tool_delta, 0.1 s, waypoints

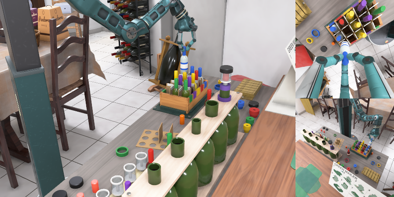R 163 504 1567, 0 100 0, -100 0 9, 11, tips 0 -12 152, 13 7 151, -13 7 151. Base. Camera 751, -2 44 90, 100 4 0

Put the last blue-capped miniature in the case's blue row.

R501500559500500500499t500520488i473486480m527486480 B500500500
